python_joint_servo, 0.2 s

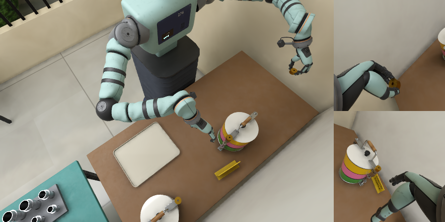R joints 55 60 -42 111 82 -87 65, 524 -196 263, 0 0 -100, 96 30 0, 81, tips 13 -10 103, 18 89 104, 3 90 105. L joints 63 68 -43 98 88 -88 67, 573 292 319, 0 0 -100, -100 2 0, 19, tips 13 -21 105, 19 -53 106, 3 -52 106. Torso joints 291. Base. Camera 661 -436 1020, -37 22 -90, 61 79 -6
right.servo_j([0.966, 1.042, -0.727, 1.929, 1.423, -1.523, 1.133])
right.gripper.move(0.081)
right.move_thumb(0.013, -0.010, 0.103)
right.move_index(0.018, 0.089, 0.104)
right.move_middle(0.003, 0.090, 0.105)
left.servo_j([1.106, 1.187, -0.758, 1.716, 1.537, -1.532, 1.170])
left.gripper.move(0.019)
left.move_thumb(0.013, -0.021, 0.105)
left.move_index(0.019, -0.053, 0.106)
left.move_middle(0.003, -0.052, 0.106)
torso.move(0.291)
base.move(0.000, 0.000, 0.000)

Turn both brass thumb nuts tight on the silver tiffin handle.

left.gripper.move(0.004)
left.move_thumb(0.017, -0.034, 0.102)
left.move_index(0.017, -0.041, 0.102)
left.move_middle(0.003, -0.050, 0.105)
